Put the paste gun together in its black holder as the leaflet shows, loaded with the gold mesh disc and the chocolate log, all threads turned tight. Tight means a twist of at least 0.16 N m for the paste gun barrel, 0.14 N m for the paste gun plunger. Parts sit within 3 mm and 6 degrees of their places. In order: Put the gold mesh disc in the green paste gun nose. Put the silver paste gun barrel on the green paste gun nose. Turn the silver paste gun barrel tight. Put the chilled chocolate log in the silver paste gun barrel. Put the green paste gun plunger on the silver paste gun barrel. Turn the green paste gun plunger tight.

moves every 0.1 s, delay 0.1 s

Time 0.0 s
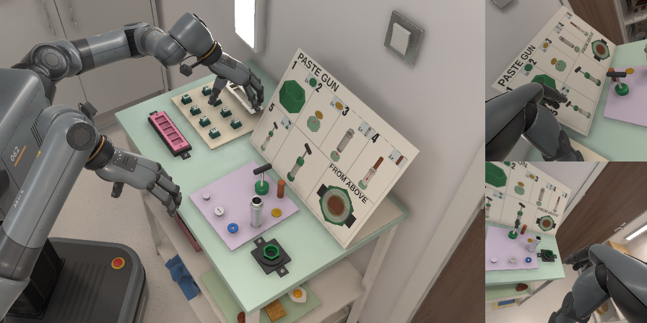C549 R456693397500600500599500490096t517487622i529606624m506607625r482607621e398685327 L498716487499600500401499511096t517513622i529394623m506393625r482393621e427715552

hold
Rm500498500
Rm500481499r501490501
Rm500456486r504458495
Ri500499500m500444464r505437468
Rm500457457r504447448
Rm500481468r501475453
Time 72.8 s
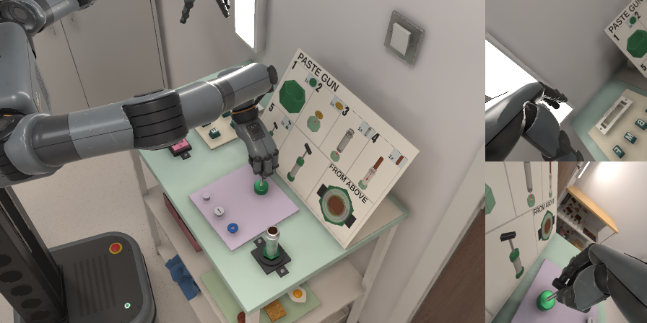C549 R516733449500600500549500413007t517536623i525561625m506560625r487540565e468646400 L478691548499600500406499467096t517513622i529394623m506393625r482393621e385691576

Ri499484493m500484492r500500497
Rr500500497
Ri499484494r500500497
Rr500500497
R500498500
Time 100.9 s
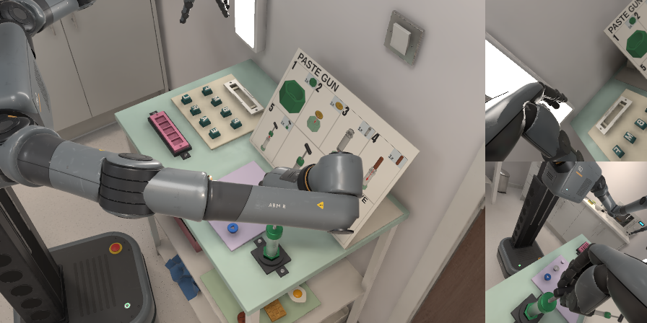C549 R521709399495600502423495564008t509532623i524550623m506563625r486543557e461653371 L478691547499600500406499467096t517513622i529394623m506393625r482393621e385691576

R501501500500497499500t510519494i500496498m500489495
R501500500500490500500t501502500i500499500m500499500
R501500500500484500500t499499500i500501500m500501500
R501499501500481500500t499498500m500502500
R501499501499481500500t500498499i500501499m500503500
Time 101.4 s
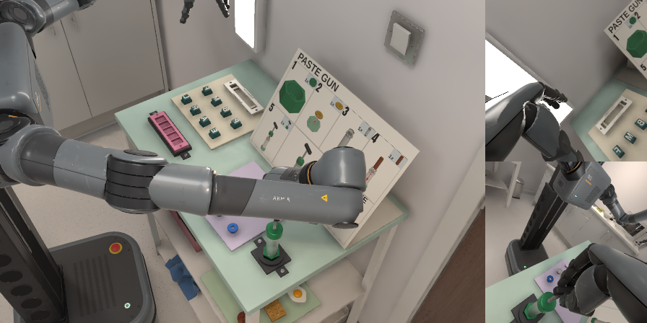C549 R521709399495600502413495548011t509530623i524553623m506563625r486543557e464654376 L478691547499600500406499467096t517513622i529394623m506393625r482393621e385691576

R500499501499482500500t500498500i500502500m500503500
R500498501500485500500t503494500i501512501m500507500r500499503e504493514
R500497500500490500500t506490500i502520501m500511499r500499505e502489513
R500496500500494500500t506486500i502522501m500514499r500500506
Rt505489501i501516501r500499506
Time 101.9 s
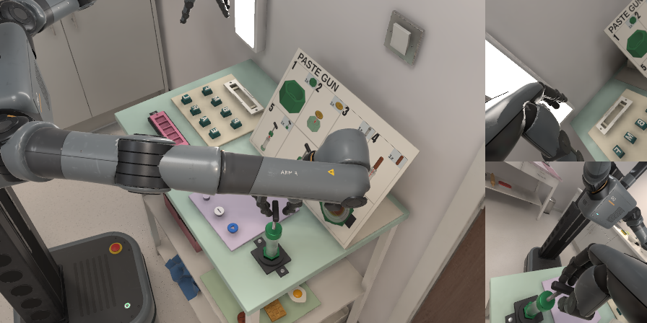C549 R521708400495600500403495523031t512522623i525568624m506573625r487541560e466651382 L478691548499600500406499467096t517513622i529394623m506393625r482393621e385691576

Rm500505500r500499505
hold
Rt501499500i500501500
R500498500t501500500r500500501 L500498500
R500492500e500490502 L500492500e500492500
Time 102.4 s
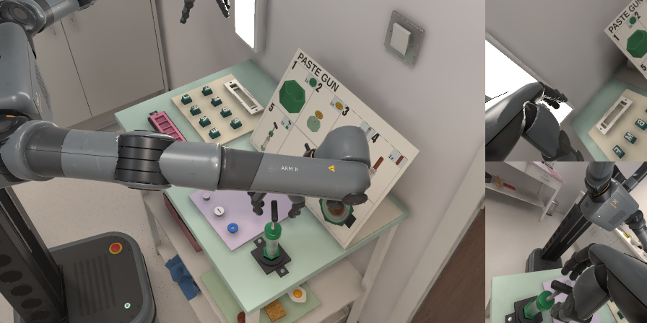C549 R521708400495600500403495522050t516513624i527579625m506581625r487541566e466651382 L478691547499600500406499467096t517513622i529394623m506393625r482393621e385691576

R500484500e500481502 L500484500e499484500
R499477500e500478500 L499477500e500478500
R499474500e499478500 L499474500e502477500
R499477500e500479500 L499477500e501479500
R500481500e500481500 L500481500e500481500
